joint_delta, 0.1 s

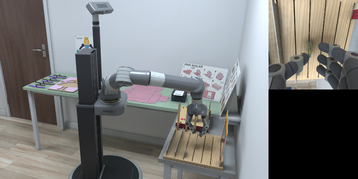R joints 71 62 76 83 -89 89 -5, 632 -314 124, 11 -2 -99, 96 -24 11, 18, tips 0 -22 176, 30 20 178, 0 20 178, -30 19 178. Torso joints 645. Base. Camera 380 -1638 858, -9 93 -35, 100 9 0

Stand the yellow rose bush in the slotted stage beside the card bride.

R502518493511486478517499t500500500i500500500m500499500r500499500 B500500500
